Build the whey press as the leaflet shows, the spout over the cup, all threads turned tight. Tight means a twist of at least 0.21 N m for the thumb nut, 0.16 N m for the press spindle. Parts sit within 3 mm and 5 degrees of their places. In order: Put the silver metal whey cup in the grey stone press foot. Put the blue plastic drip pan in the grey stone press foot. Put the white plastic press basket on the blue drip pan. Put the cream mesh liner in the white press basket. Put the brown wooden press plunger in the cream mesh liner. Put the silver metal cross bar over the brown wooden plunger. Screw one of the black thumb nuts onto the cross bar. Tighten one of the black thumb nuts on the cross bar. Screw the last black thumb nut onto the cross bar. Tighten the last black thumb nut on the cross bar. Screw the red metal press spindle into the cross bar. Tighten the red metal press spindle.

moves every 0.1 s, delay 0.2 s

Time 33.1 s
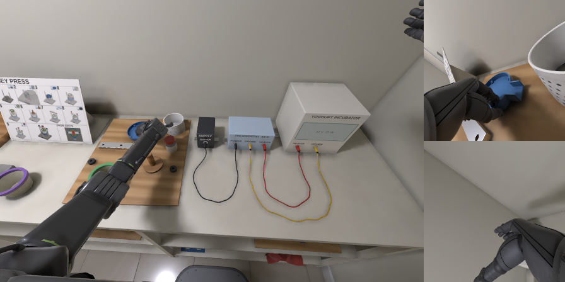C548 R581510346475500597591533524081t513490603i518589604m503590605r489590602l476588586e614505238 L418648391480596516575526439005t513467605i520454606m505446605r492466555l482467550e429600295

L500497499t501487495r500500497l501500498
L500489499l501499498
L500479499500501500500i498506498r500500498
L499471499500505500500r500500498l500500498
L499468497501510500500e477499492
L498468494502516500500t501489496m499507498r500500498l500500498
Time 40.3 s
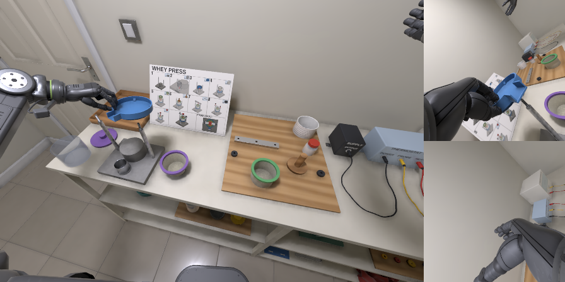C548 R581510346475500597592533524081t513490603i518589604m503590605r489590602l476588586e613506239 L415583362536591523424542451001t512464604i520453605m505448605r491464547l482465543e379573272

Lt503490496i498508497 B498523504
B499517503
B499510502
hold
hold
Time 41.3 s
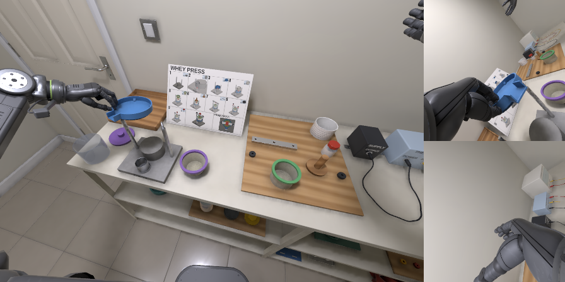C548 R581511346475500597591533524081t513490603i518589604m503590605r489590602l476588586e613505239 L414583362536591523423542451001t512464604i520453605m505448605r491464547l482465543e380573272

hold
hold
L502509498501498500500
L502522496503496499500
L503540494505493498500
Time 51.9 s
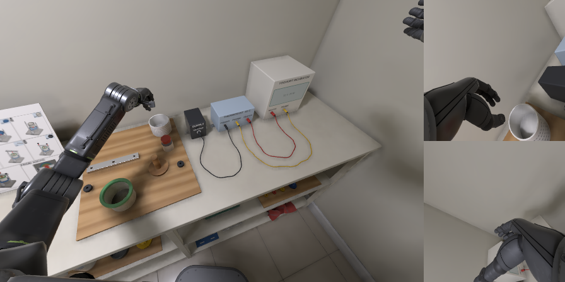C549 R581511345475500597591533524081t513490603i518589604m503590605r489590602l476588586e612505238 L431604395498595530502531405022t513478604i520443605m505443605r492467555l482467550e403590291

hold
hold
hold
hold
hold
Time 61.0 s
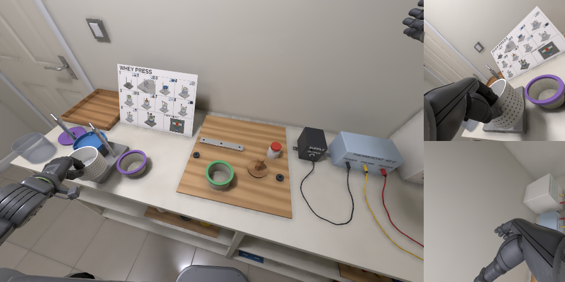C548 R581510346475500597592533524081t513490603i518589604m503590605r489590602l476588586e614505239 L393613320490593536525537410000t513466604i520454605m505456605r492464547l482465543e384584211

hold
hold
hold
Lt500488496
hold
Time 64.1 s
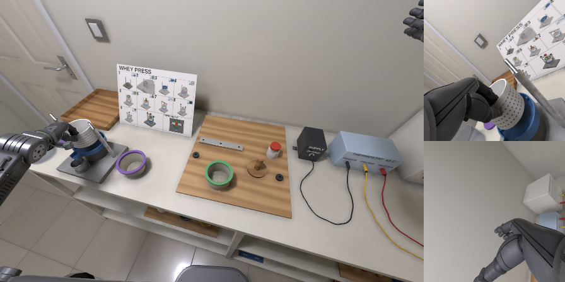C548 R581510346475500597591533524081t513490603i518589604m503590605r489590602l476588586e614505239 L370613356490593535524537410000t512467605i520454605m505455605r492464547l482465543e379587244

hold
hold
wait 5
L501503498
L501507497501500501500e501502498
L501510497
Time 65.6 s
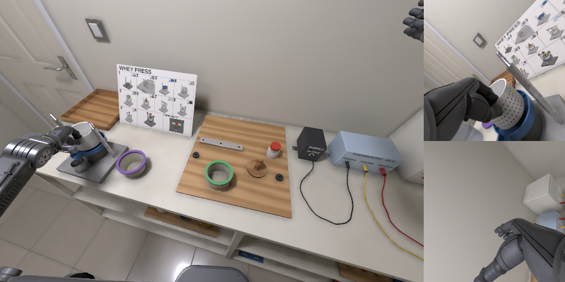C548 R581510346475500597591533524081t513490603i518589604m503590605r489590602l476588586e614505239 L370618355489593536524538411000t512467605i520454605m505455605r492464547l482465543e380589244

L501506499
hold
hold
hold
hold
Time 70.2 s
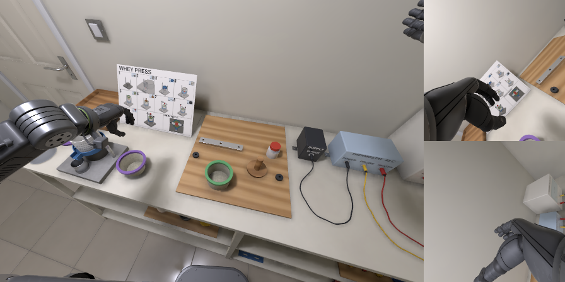C548 R581511346475500597591533524081t513490603i518589604m503590605r489590602l476588586e614505239 L439586340501595530465528410028t512481605i520440606m505440605r492466556l482467550e375573259

L563536484497519502500
L562537484497518502500
L562538484497518502500
L561538484497518502500
L561539484498518502500
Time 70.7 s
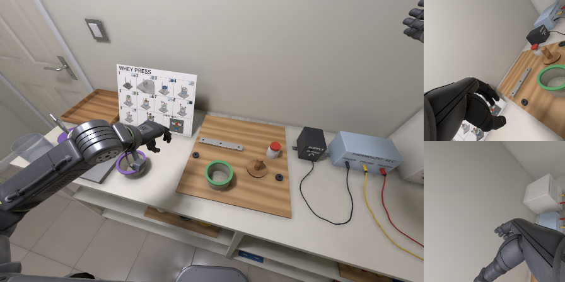C548 R581511346475500597591533524081t513490603i518589604m503590605r489590602l476588586e614505239 L463600335504597525443523421028t512481605i520440606m505440605r492466556l482467550e387589270

L561538484498518502500
L559539485498518502500
L555540486497518501500
L545540488497515501500
L528536492498511501500
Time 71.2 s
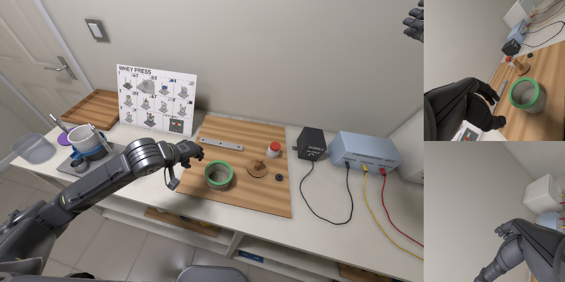C548 R581511346475500597591533524081t513490603i518589604m503590605r489590602l476588586e613505239 L487616329507598520425518436028t512481605i520440606m505440605r492466556l482467550e402601276

L513528495
L504518497
L500509498
hold
hold
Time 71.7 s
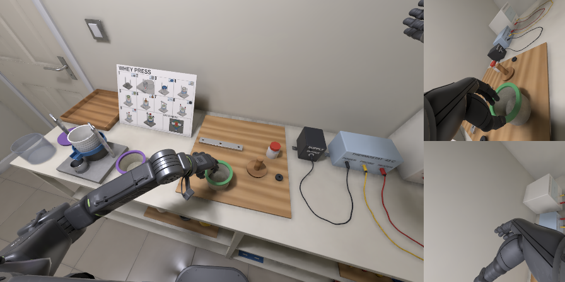C548 R581511346475500597591533524081t513490603i518589604m503590605r489590602l476588586e614505239 L494627327507598517419516443028t512481605i520440606m505440605r492466556l482467550e406605276

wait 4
L498499499
hold
hold
hold
L499506500
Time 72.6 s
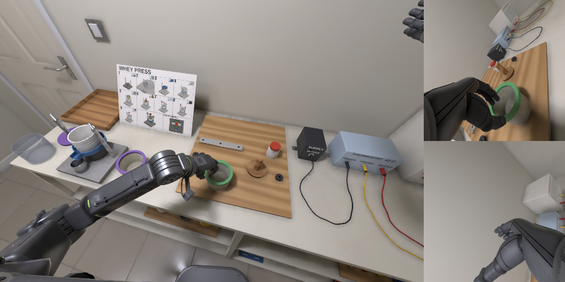C548 R581511346475500597591533524081t513490603i518589604m503590605r489590602l476588586e614505239 L494627327507598517419516443028t512481605i520440606m505440605r492466556l482467550e406605276

L498513500
L498521500
L498525499
L499523499
L499519499
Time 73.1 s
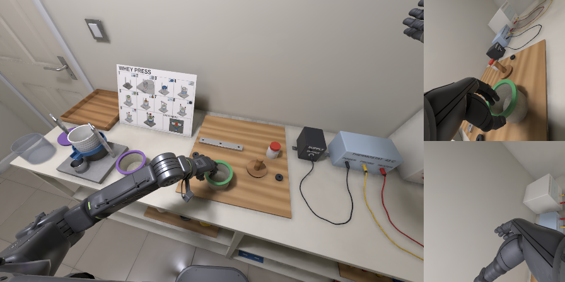C548 R581511346475500597591533524081t513490603i518589604m503590605r489590602l476588586e614505239 L493632328507598517419516443028t512481605i520440606m505440605r492466556l482467550e406606274

L499512499
hold
hold
Lt500495500i500504500m500502500
Lt500493500i500506500m500505500
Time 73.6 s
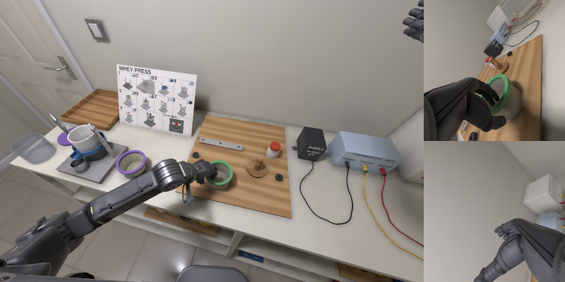C548 R581511346475500597591533524081t513490603i518589604m503590605r489590602l476588586e614505239 L493637328507598517419516443028t512481605i520440606m505440605r492466556l482467550e406608272

Li500506500
Lt500495500i500506500m500505500
Lt500495500i500506500m500505500
Lt500495500i500506500m500505500
Lt500495500i500506500m500505500
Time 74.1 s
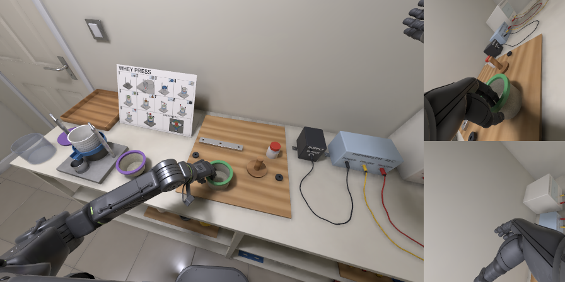C548 R581511346475500597591533524081t513490603i518589604m503590605r489590602l476588586e614505239 L493637328507598517419516443013t512473605i520448606m505447605r492466556l482467550e406608272

Lt500499499i500502499m500505500
Lt501497499i499503499m500501500
Lt501491497i499505498m500502498r500500499
Lt502486496i499506498m500503498r500500497l500500498
Lt502484495i499507498m500505498l501500498
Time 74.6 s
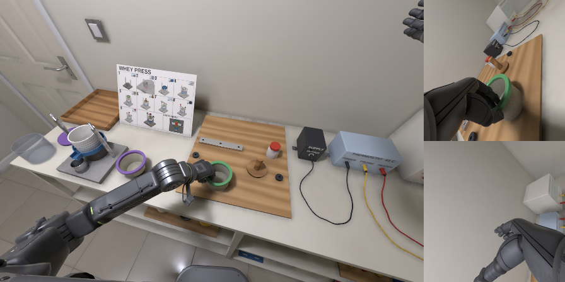C548 R581511346475500597591533524081t513490603i518589604m503590605r489590602l476588586e614505239 L493637328507598517419516443008t512472605i520452606m505450605r492466556l482467550e406608272

L500498499i498508497
L500490499t501486495m499506497r500500498l501500498
L499478499500499499500r500500498
L496462500500495499500r500500498l500500498
L489450502500491500500t502487495r500500498l500500498
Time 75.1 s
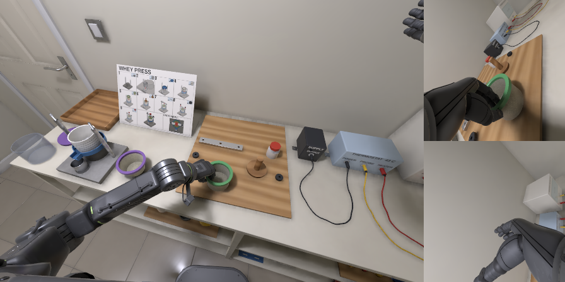C548 R581511346475500597591533524081t513490603i518589604m503590605r489590602l476588586e614505239 L493635328508598517419516443007t512470605i520452606m505450605r492466552l483467547e406607272

L473449505501488500500
L456455509501486500500r500500498l500500498
L443461511500485500500
L437465513500485500500
L435467513500485500500r499499499l500499499
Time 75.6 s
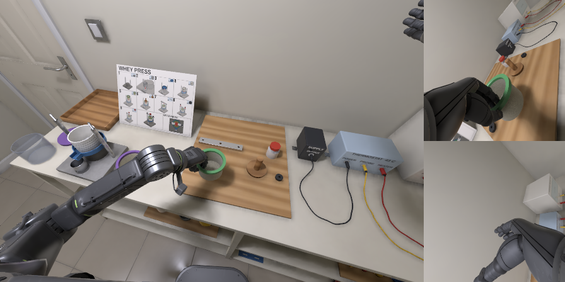C548 R581511346475500597591533524081t513490603i518589604m503590605r489590602l476588586e613506239 L482617330505598519429517432007t512470604i520452606m505450605r492467549l482467544e399601274

L434468514500485500500
L434468514501486500500
L434468514501486500500
L434467514501485500500r500499499l500499499
L434467513500485501500
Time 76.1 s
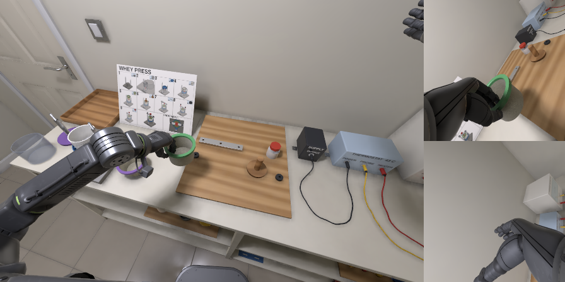C548 R581511346475500597591533524081t513490603i518589604m503590605r489590602l476588586e614506239 L459606335502598520442518420007t512470604i520452606m505450605r491466548l482466543e387590268

L434467513500485501500
L434467514500485501500
L434467514500485500500
L435467514501485500500
L435467514501486500500
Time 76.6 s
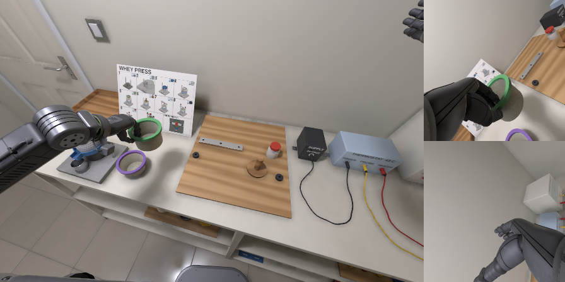C548 R581511346475500597591533524081t513490603i518589604m503590605r489590602l476588586e614505239 L431593341498598519461517409007t512470604i520452606m505450605r492465547l482465543e373568257

L435467513501486501500
L435467513501485501500e496443482
L435466514501485500500e500457488
L435466514501485500500
L434467513501485500500
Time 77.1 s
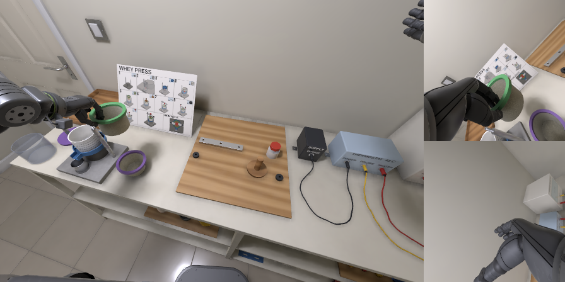C548 R581511346475500597591533524081t513490603i518589604m503590605r489590602l476588586e614505239 L405580347494598519480518404007t512470604i520452606m505450605r492465547l482465543e370545249

L434468513501485501500e501494502
L434472513500485501500e502490505
L436486513500485501500
L441505512500486501500
L456530509501489501500
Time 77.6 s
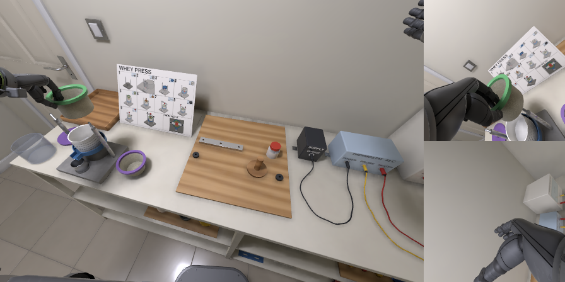C548 R581510346475500597591533524081t513490603i518589604m503590605r489590602l476588586e614505239 L379569353491598518499518402007t512470604i520452606m505450605r492465547l482465543e371540249

L472551505e499511504
L487564501
L495568498
L500558498
L501544498500500500500
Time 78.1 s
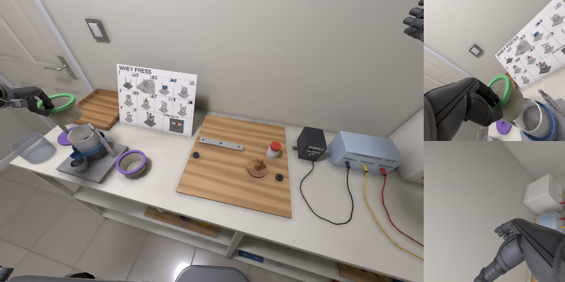C548 R581510346475500597591533524081t513490603i518589604m503590605r489590602l476588586e614505239 L367586355489598517509518402007t512470604i520452606m505450605r492465547l482465543e370544250

L502527498
Lt503487496r500499499
hold
L501501498
Le499497501
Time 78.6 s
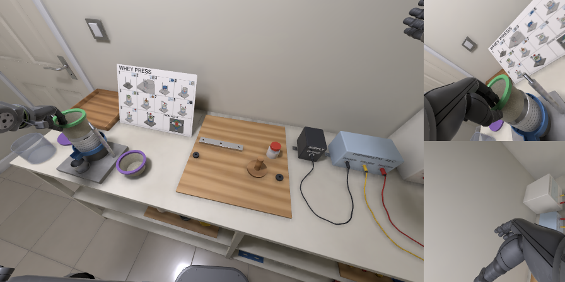C548 R581510346475500597591533524081t513490603i518589604m503590605r489590602l476588586e614505239 L367598355489598517509518402007t512470604i520452606m505450605r492464547l482465542e370553250

hold
hold
hold
hold
hold
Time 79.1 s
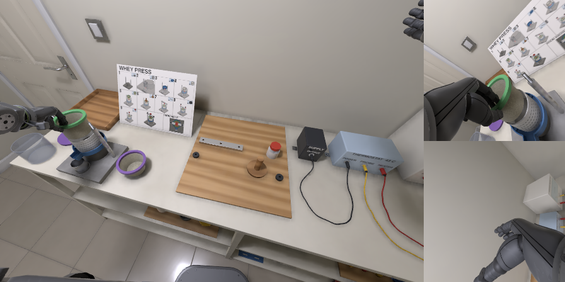C548 R581510346475500597591533524081t513490603i518589604m503590605r489590602l476588586e614505239 L367599355489598517509518402007t512470604i520452606m505450605r492464547l482465542e370552250

L500502498502500500500
L500506497504500500500
L501509497505500499500e500484499
L501510497e500490499
L501513498e500503501
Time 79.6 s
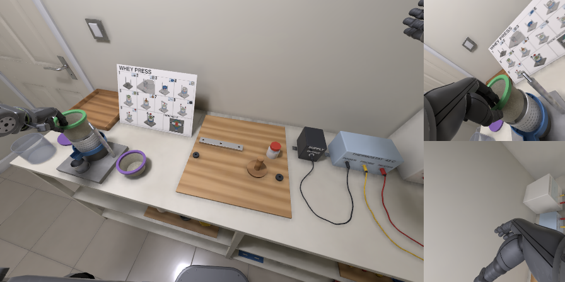C548 R581510346475500597591533524081t513490603i518589604m503590605r489590602l476588586e614505239 L367600355489597520509521403007t512470604i520452606m505450605r492464547l482465542e370549250

L501518498
L501525499
L501531499
L501530498
L500526498
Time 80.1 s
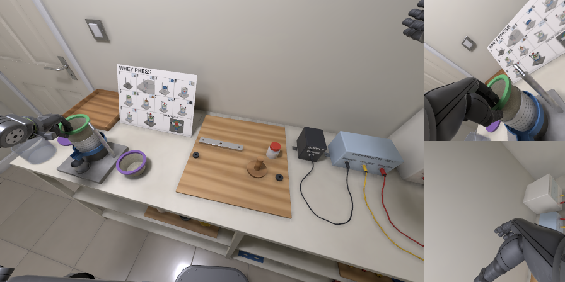C548 R581511346475500597591533524081t513490603i518589604m503590605r489590602l476588586e614505239 L367608355490597522509523403007t512470604i520452606m505450605r492464547l482465542e370554250

L500520498
L501515498
hold
L501504499
hold
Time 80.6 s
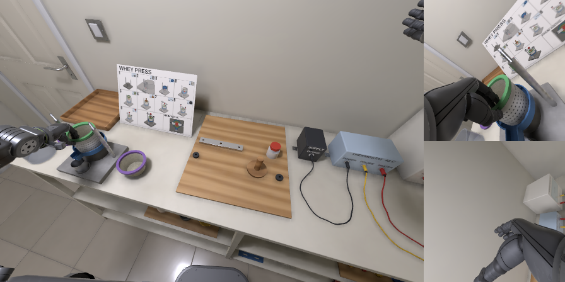C548 R581511346475500597591533524081t513490603i518589604m503590605r489590602l476588586e614505239 L367617355490597522509523403007t512470604i520452606m505450605r492464547l482465542e371561250

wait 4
L501499499
hold
hold
Lt501493498i500504499m500503499
L501499498t499500500i500501500m500501500
Lt500501500i500499500m500499500
Lt500502500i499498500m500498500
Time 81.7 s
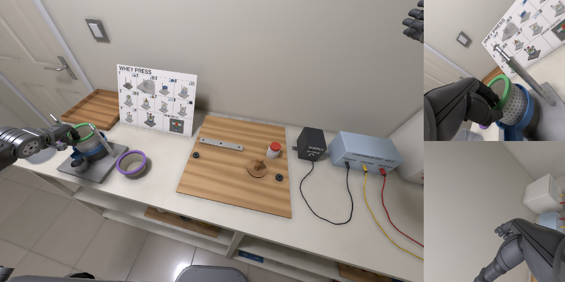C548 R581511346475500597591533524081t513490603i518589604m503590605r489590602l476588586e614505239 L367617355490597522509523403007t512471604i520452606m505450605r492464547l482465542e371562250

L501499499t500502500i500498500m500497500
Lt500503500i500497500m500497500
Lt501508500i500491500m500492500r500501503l500501503
hold
Li500493499r500502506l500502505
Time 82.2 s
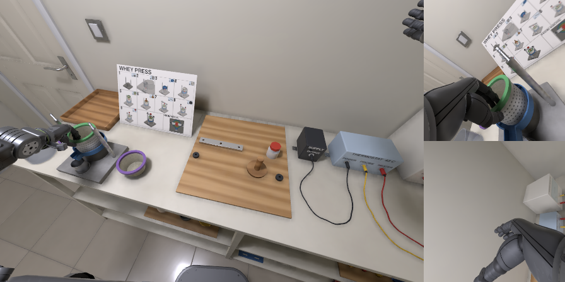C548 R581511346475500597591533524081t513490603i518589604m503590605r489590602l476588586e614505239 L367617355490597522509523403014t512474605i520448606m505447605r492464547l482465542e371562250

Lr500501503l500501503
hold
Lr500500502l501500501
Ll501500501
hold
L501494498t500506500i500495500m500494500r500500502l500500501
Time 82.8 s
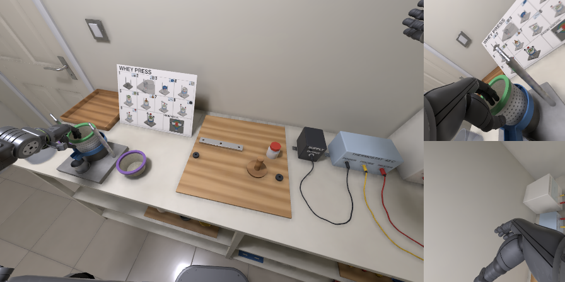C548 R581511346475500597591533524081t513490603i518589604m503590605r489590602l476588586e614505239 L367617355490597522509523403028t513481605i520440605m505440605r492466553l482467548e371562250

L501484498t500507500i500493500m500493500l500500502
L501469499
L501453499
L502439498
L503430497
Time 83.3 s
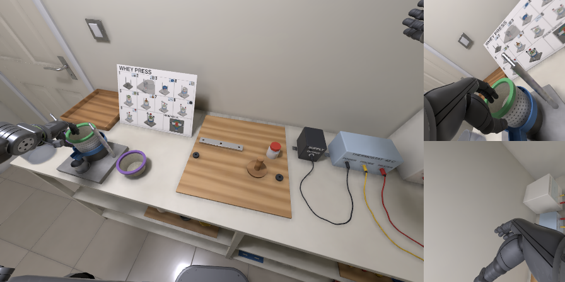C548 R581511346475500597591533524081t513490603i518589604m503590605r489590602l476588586e614505239 L367610355489597522509523403041t512487605i520433605m505434605r492466555l482467550e370555250

L513430495500502501500
L527438490501506501500
L543455485501511502500
L556477479501515502500
L565495476501517502500
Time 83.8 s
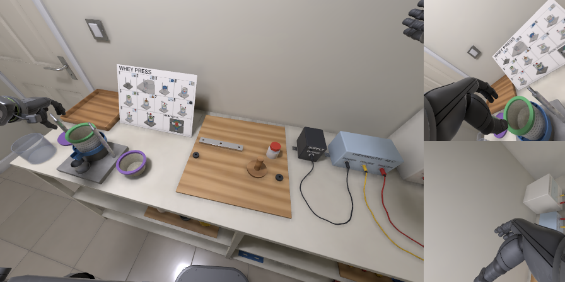C548 R581511346475500597591533524081t513490603i518589604m503590605r489590602l476588586e614505239 L374585353489597523504524403042t512488605i520433605m505433605r492466555l482467550e372532248

L570507475501518502500
L572513476501518502500
L573516476501518502500
L573517476502518501500
L573516475502519501500
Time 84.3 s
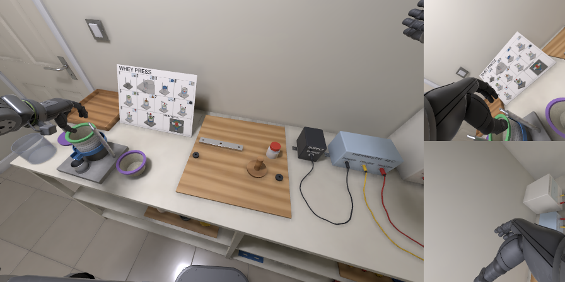C548 R581511346475500597591533524081t513490603i518589604m503590605r489590602l476588586e614505239 L400586345491596527481525405042t512488605i520433605m505433605r492466555l482467550e372530244

L573515475502519502500
L572516475502519502500
L572516476502518502500
L571516478502518502500
L572515481501518502500
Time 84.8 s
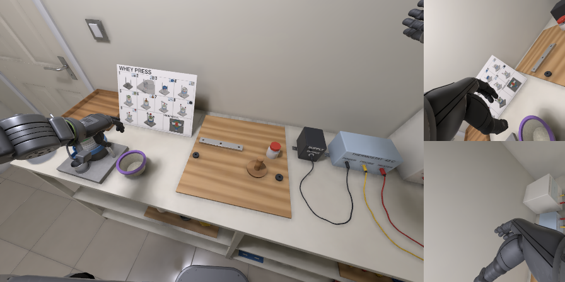C548 R581511346475500597591533524081t513490603i518589604m503590605r489590602l476588586e614505239 L428593337495595531457526413042t512488605i520433605m505433605r492466555l482467550e370544248

L573514486502518502500
L574514491502518502500
L576514496502519502500
L576513502502519503500
L576513506502519503500
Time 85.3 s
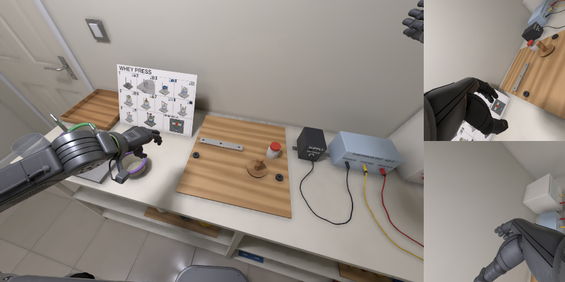C548 R581511346475500597591533524081t513490603i518589604m503590605r489590602l476588586e614505239 L456599332500594533438526426042t512488605i520433605m505433605r492466555l482467550e379580262

L575513509502518503500
L575513510502518502500
L574513511502518502500
L574513511502518502500
L573514511502518502500
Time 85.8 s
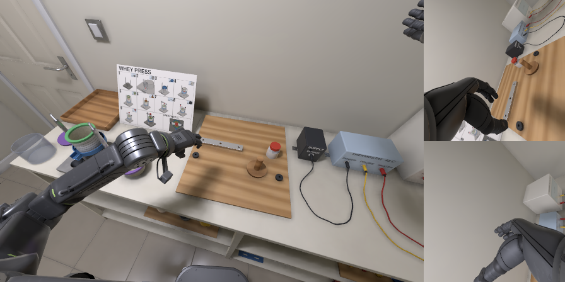C548 R581511346475500597591533523081t513490603i518589604m503590605r489590602l476588586e614505239 L485605336504594535420524444042t512488605i520433605m505433605r492466555l482467550e401597281

L573514511502518502500
L572514512502518502500
L572514512502518502500
L571514512502517501500
L571514512502517501500
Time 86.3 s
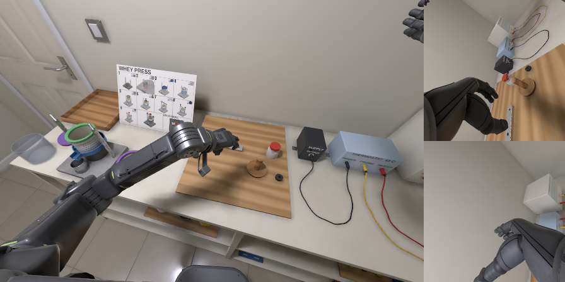C548 R581511346475500597591533523081t513490603i518589604m503590605r489590602l476588586e613505239 L514610341509593535408521466042t512488605i520433605m505433605r492466555l482467550e423600294

L569516512502517501500
L566518512502517502500
L552521510502515501500
L532525506501510500500
L513523503
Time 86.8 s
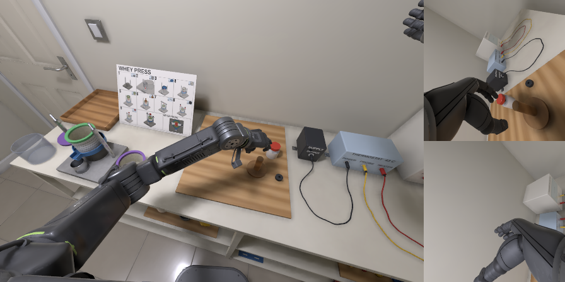C548 R581511346475500597591533523081t513490603i518589604m503590605r489590602l476588586e613505239 L540616346513593534403519487042t512488605i520433605m505433605r492466555l482467550e442597301

L502515501500502499500
L498508500
hold
hold
hold
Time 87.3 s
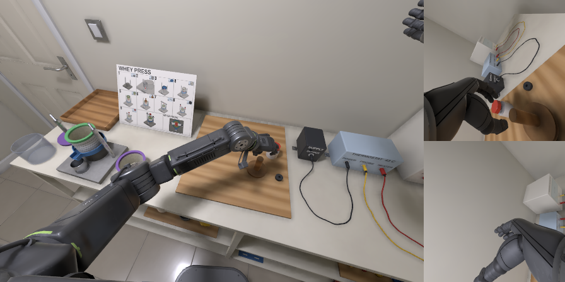C548 R581511346475500597591533524081t513490603i518589604m503590605r489590602l476588586e613505239 L545623347516593534402519494042t512488605i520433605m505433605r492466555l482467550e449596301

hold
hold
hold
L497499500
hold
hold
